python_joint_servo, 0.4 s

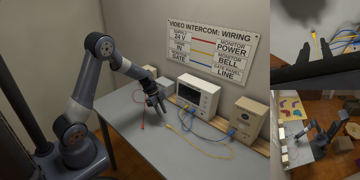R joints -2 41 91 -37 51 108, 524 -90 82, 8 -47 -88, 99 16 1, 30. Torso joints 472. Base. Camera -36 -611 768, 49 66 -56, 77 -64 -8
arm.servo_j([-0.031, 0.707, 1.587, -0.654, 0.886, 1.877])
arm.gripper.move(0.030)
torso.move(0.472)
base.move(0.000, 0.000, 0.000)

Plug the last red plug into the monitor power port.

arm.servo_j([-0.088, 0.747, 1.545, -0.488, 1.133, 2.314])
